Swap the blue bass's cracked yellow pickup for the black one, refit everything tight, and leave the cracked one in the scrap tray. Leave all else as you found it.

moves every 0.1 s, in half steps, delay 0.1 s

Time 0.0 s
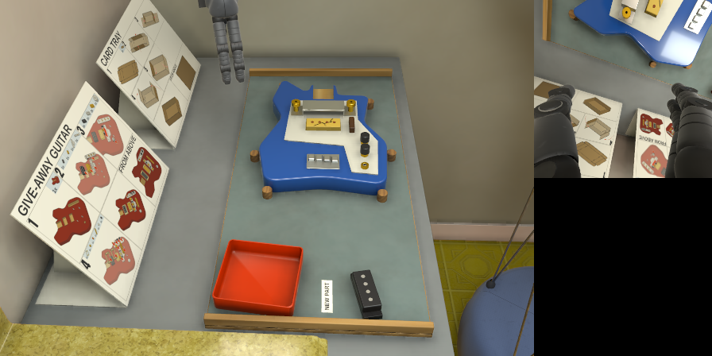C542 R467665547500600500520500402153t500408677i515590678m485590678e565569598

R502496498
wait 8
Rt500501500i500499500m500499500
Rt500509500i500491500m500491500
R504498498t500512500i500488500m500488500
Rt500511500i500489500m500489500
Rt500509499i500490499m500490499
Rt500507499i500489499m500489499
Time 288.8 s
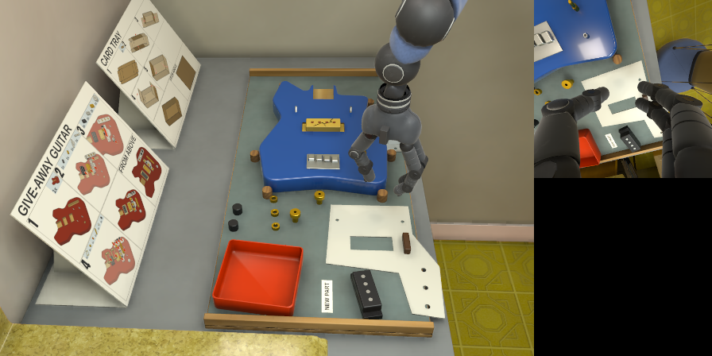C542 R547696474501600499586499449045t500466676i515533678m485533678e615577552

R472498573502538500500e526518530
R472498573502538500500e524518527
R470498572502536500500e523520525
R470498572502536500500e521518523
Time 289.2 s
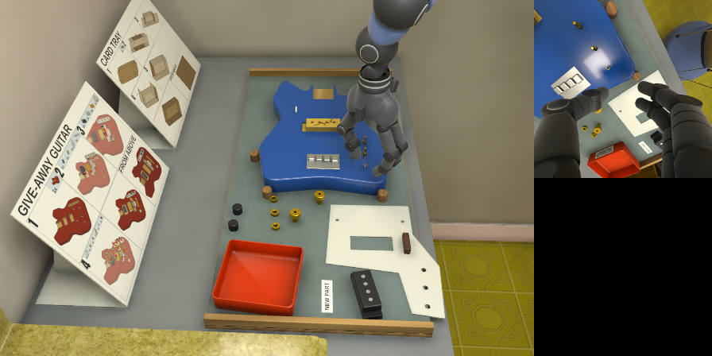C542 R540696491501600498568498427045t500466676i515533678m485533678e621581558

R472498573502538500500e519518521
R472496571500538500500e517518519
R472496571500538500500
R470498572502538500500
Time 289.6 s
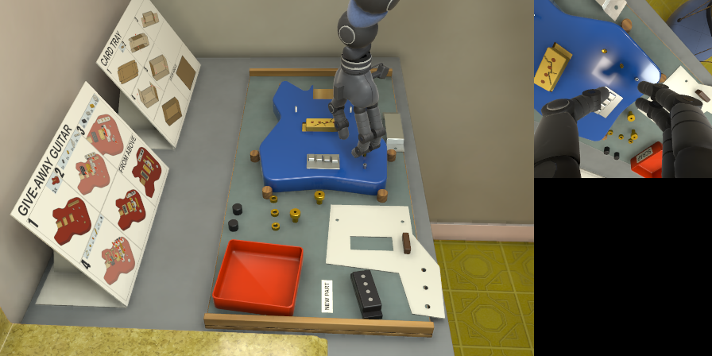C542 R534696507501600497544497410045t500466676i515533678m485533678e625584562

R470498572502536500500
R472498571502536500500
R472498571502538500500e504512508
R472496569502536502500
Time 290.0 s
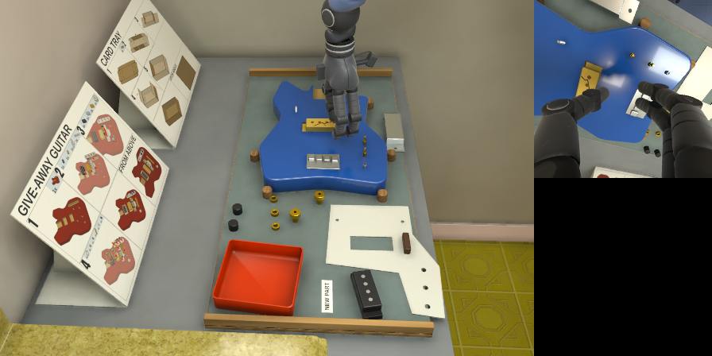C542 R527697526501600497513497401045t500466676i515533678m485533678e626587564

R474496563502532502500
R479500551502528500500
R484502537502522500500
R489504525502514500500
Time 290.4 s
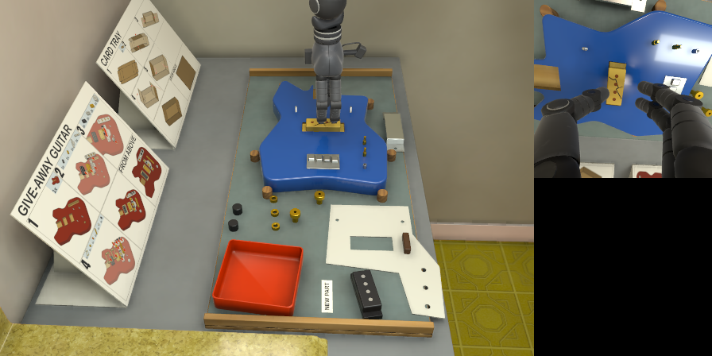C542 R523697536500600497495497400045t500466676i515533678m485533678e626590565

R495502512
R500498502502502502500
hold
hold
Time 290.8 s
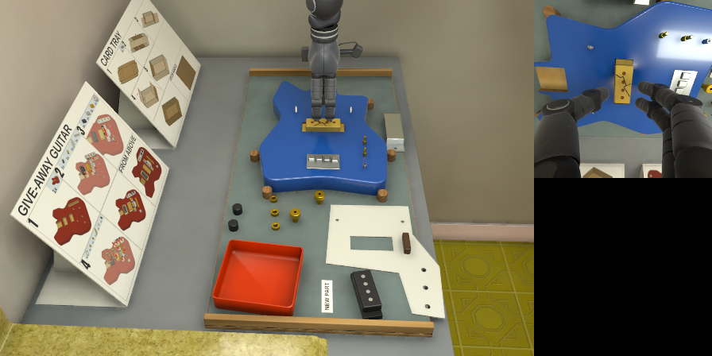C542 R522698538499600498492498400045t500466676i515533678m485533678e626590566

hold
hold
R502512496
R502526496
R500532498
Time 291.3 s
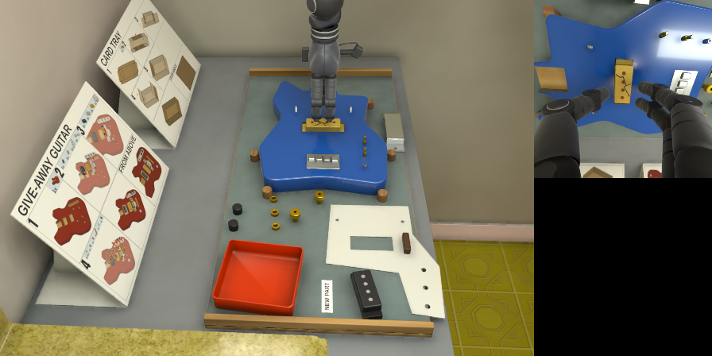C542 R522700538500600498492498400045t500466676i515533678m485533678e626592566

R500530498500500500500e488516501
R502526496e492512502
R502518496
R502510498
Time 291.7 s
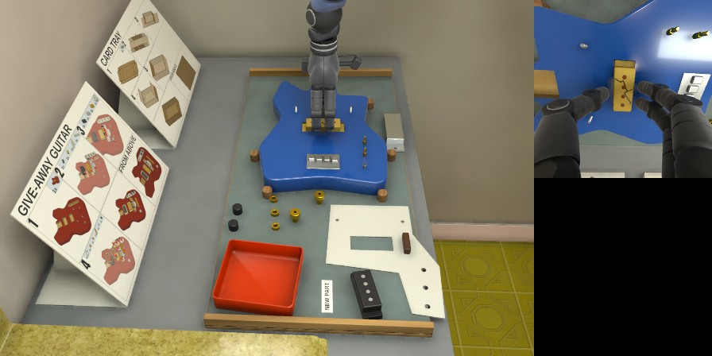C542 R522707538500600498493498400045t500466676i515533678m485533678e624594567

hold
hold
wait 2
R502502496
R502506498
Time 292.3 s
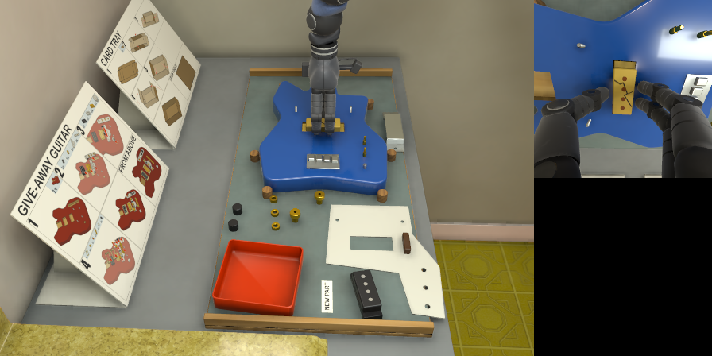C542 R522708538500600498492498400045t500466676i515533678m485533678e624595567

R502496498
hold
hold
hold
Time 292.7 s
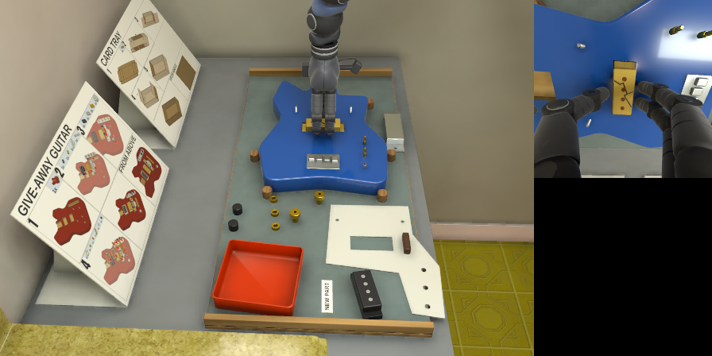C542 R522708538500600498493498400045t500466676i515533678m485533678e625595567

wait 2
Rt500502500i500498500m500497500
Rt500505500i500495500m500495500
Rm500495500
Rt500504500i500495500m500495500
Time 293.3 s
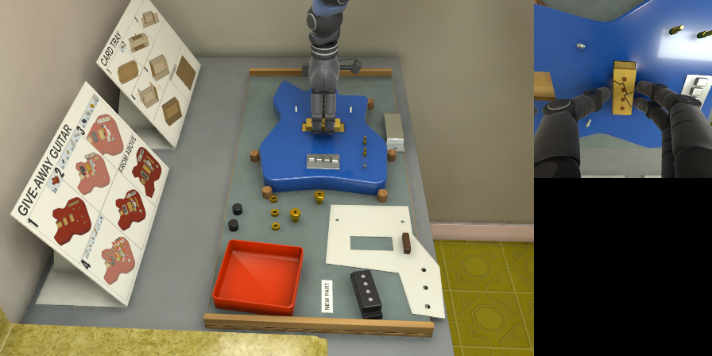C542 R522708538500600498492497400037t500469676i515530678m485529678e625595567

Rt500504500i500495500m500495500
Rt500504500i500495500m500495500
Rt500499500i500499500m500499500
Rt500504499i500498499m500497499
Rt500508497i500495498m500493497
Rt500513496i500492498m500491497
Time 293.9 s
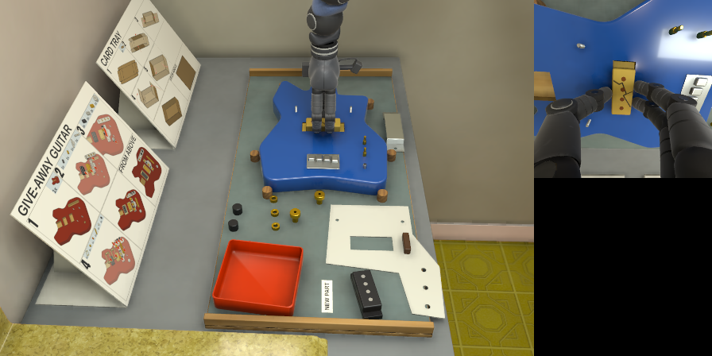C542 R522708538500600497493497400031t500472676i515526678m485525678e625595567

Ri500492498m500491497
hold
hold
R500476498i500492498
R500452496
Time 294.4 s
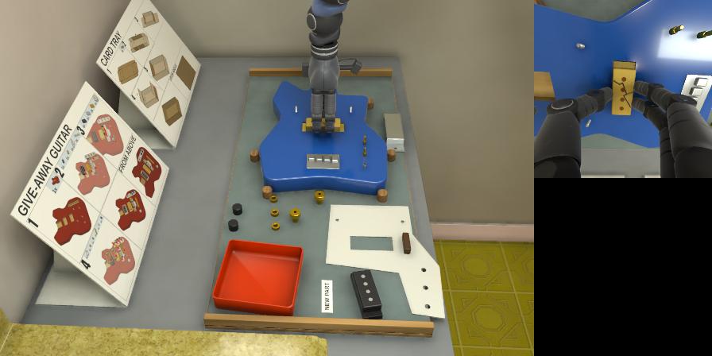C542 R522705538500600497492497400031t500472676i515526678m485525678e625594567

R497430484
R492422467e492448471
R479440441500502500500e473440454
R471466412e455462453
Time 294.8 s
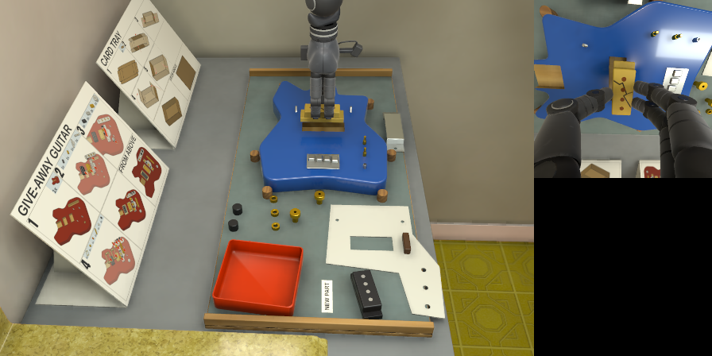C542 R519692529499600497492497400031t500472676i515526678m485525678e623584561

R470488400500502498500e444488459
R468496400500504500500e442496463
R470498400e442500463
R470496398500502500500e442502459
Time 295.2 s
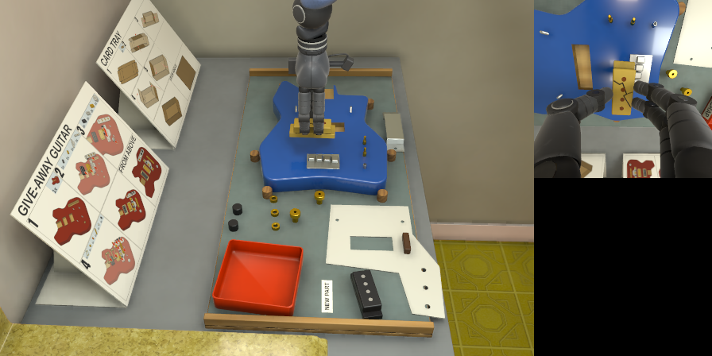C542 R512691510500600498490498401031t500472676i515526678m485525678e611581552

R470496398500502500500e441504455
R468496398e443502453
R468498398498502500500e445502453
R468498398498504500500e443504449
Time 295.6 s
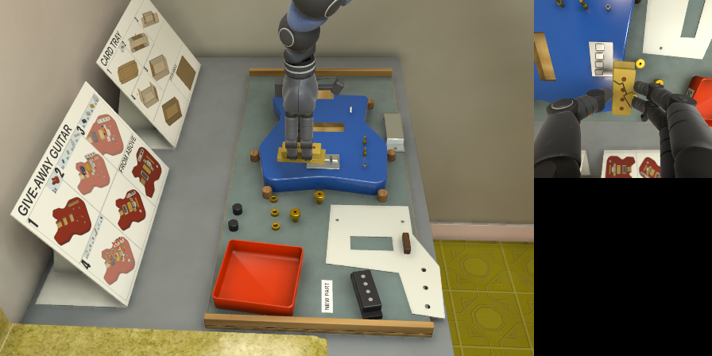C542 R504691485500600498488498401031t500472676i515526678m485525678e598580541

R468496400e443506447
R470496400500502502500e445508445
R470498398500502502500e445508441
R468498398500502502500e446508437
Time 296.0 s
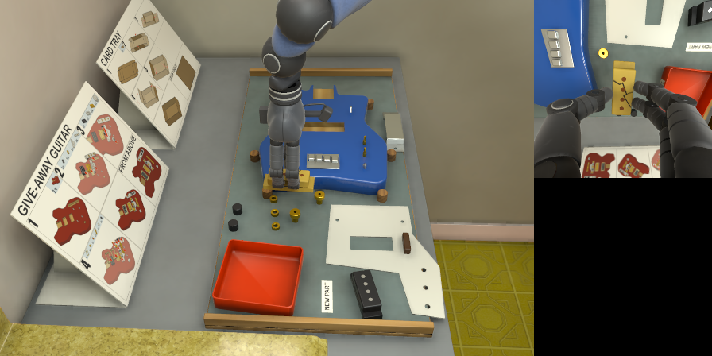C542 R497691467500600498486498401031t500472676i515526678m485525678e586580528

R468496398500504500500e446508433
R468496400e448510431
R470498398e450510427
R470500398500502502500e452514427
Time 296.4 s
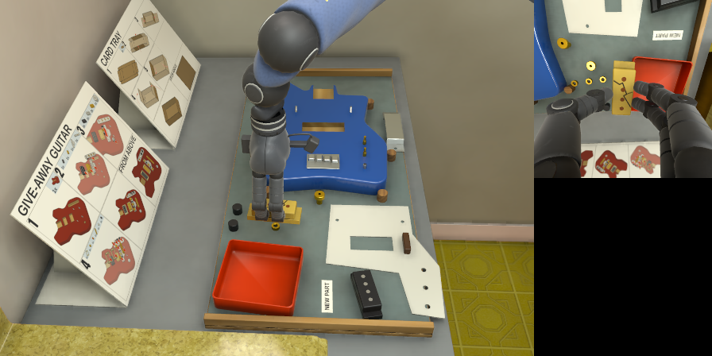C542 R489691442500600498484498401031t500472676i515526678m485525678e575581512

R470502400500504502500e454516425
R471514408e456520429
R482540435e463534454
R492564467e471546482
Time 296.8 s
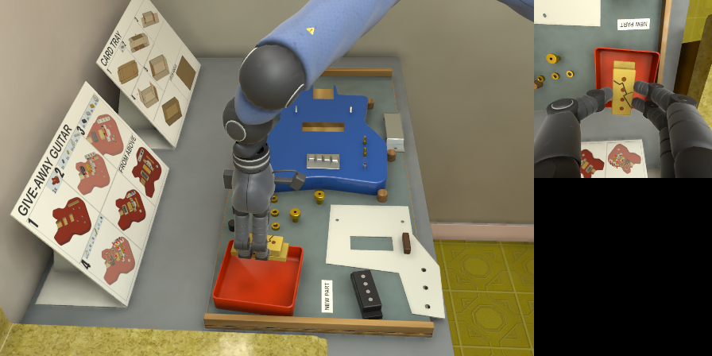C542 R483698426500600498482498402031t500472676i515526678m485525678e565585497

R499570490e478548501
R500560498e484542507
R502544498e488532505
R502532498e492526504
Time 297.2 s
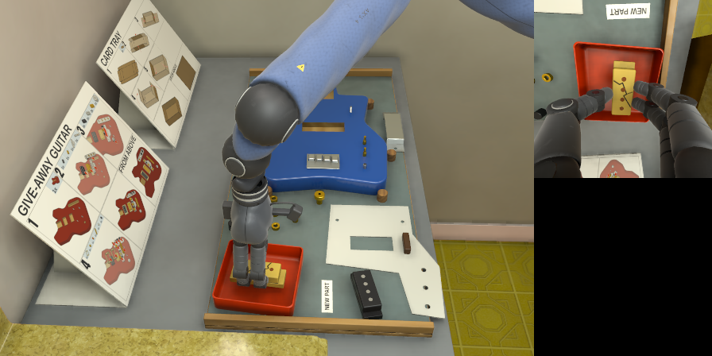C542 R483710425500600498482498402031t500472676i515526678m485525678e562593497

R502514496e494516502
R502502498e498508502
Re498504500
hold
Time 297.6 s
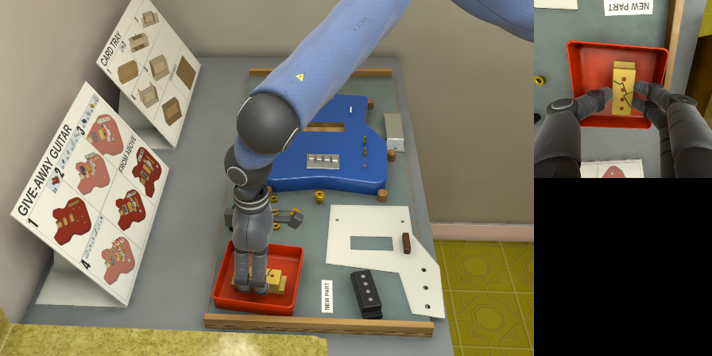C542 R483712425499600498482498402031t500472676i515526678m485525678e561595498

hold
R500502498
R502504498
R502506496
R502506496
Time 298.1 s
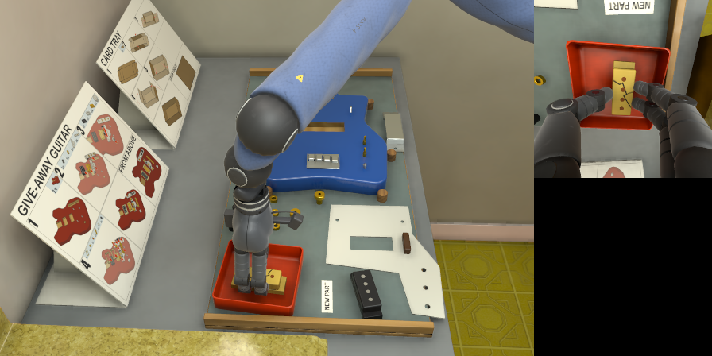C542 R483713425499600498482498402031t500472676i515526678m485525678e561595498

R500506498
R502496498
R502496498
hold
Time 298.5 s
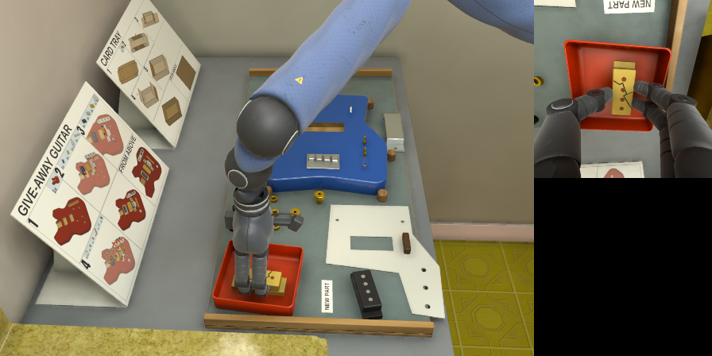C542 R483713425499600498482498402031t500472676i515526678m485525678e561596498

hold
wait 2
Rt500509497i500493498m500493498
Rt500504499i500497499m500497499
Rt500499500i500501500m500501500
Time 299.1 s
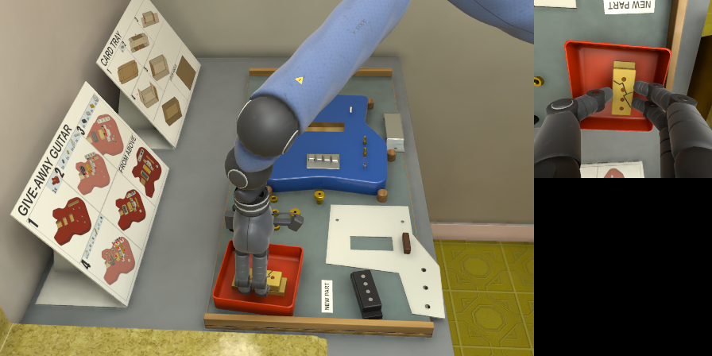C542 R483713425499600498482498402032t500472676i515526678m485526678e561596498

Rt500498500i500502500m500502500
Rt500497500i500503500m500503500
Rt500496500i500504500m500504500
Rt500495500i500505500m500506500
Rt500497500
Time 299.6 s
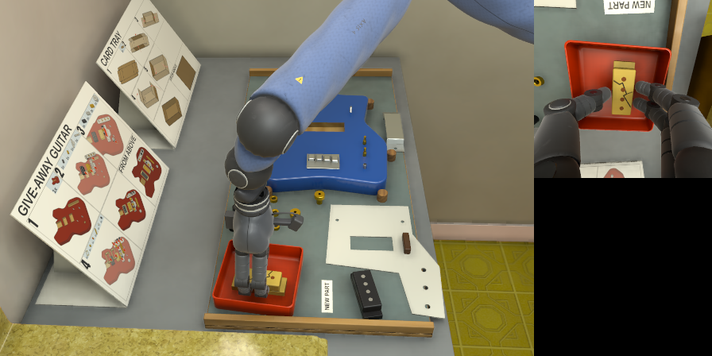C542 R483713425499600498482498402043t500466676i515531678m485531678e561596498

Rt500498500i500503500
hold
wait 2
R500480498
R504460498500502500500
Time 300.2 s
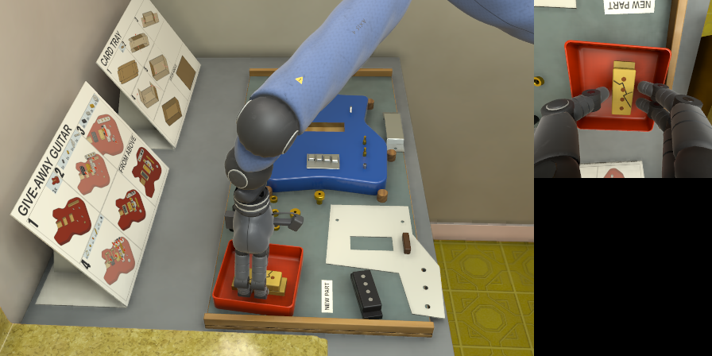C542 R483713425500600498482498402046t500465676i515533678m485533678e561595498

R518454495500514500500
R535462492500524500500
R545478491500530500500e511494521
R551492489500534500500e513488517
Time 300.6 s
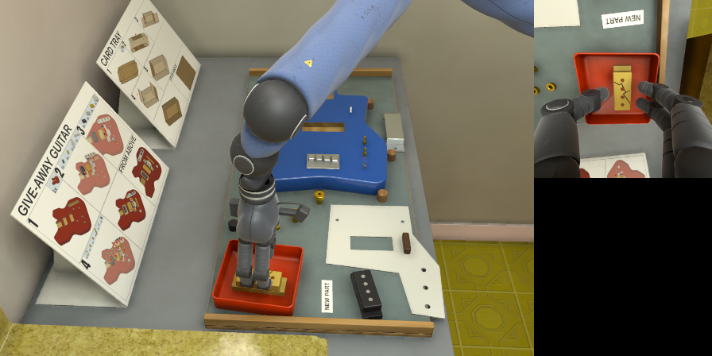C542 R489704424498600497467497406046t500465676i515533678m485533678e564591502

R553498491500538498500e513480511
R555498489500538498500e511488515
R553498489500536498500
R553500489500536500500
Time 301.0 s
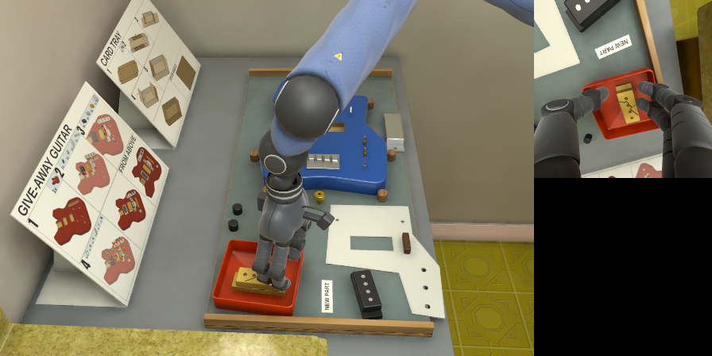C542 R499704422498600498445497416046t500465676i515533678m485533678e567588506

R553498491500536500500
R553496489500536498500e505506514
R553498489500536498500e510488507
R553498489502536498500e514474501
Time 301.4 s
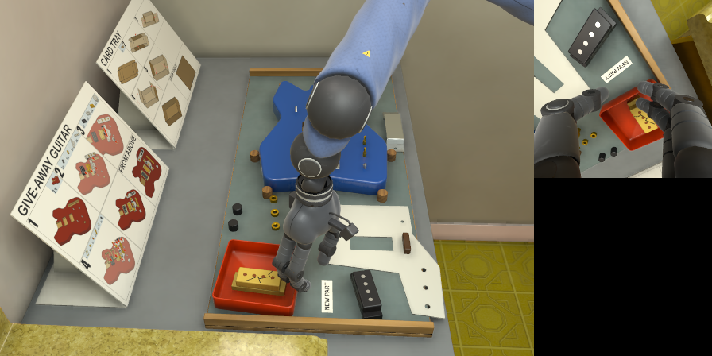C542 R510705421498600498424497435046t500465676i515533678m485533678e570588510

R553496489500536498500e512484505
R553498489500536498500e507500514
R553498491500536500500
R553500489500538500500
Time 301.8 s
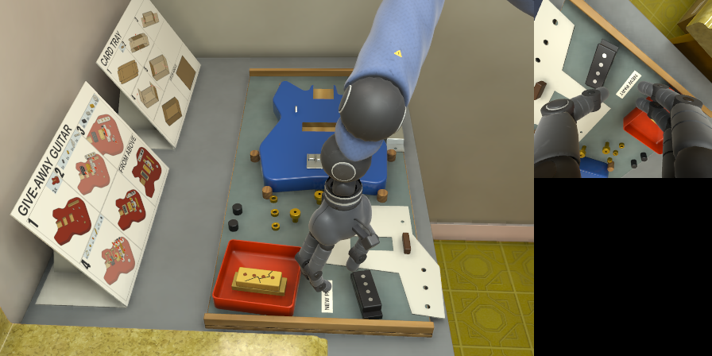C542 R522704419497600499409497458046t500465676i515533678m485533678e572586512

R553502489500536498500
R549506489500532498500
R535514492500524498500
R520518495500514498500
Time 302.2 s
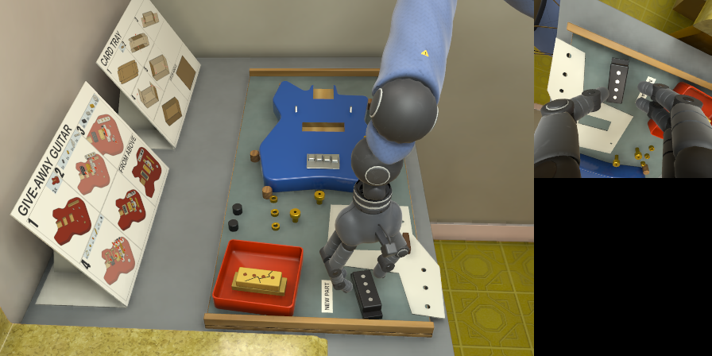C542 R532706417497600499402497482046t500465676i515533678m485533678e572589514

R510512497500506500500e496508498
hold
hold
hold
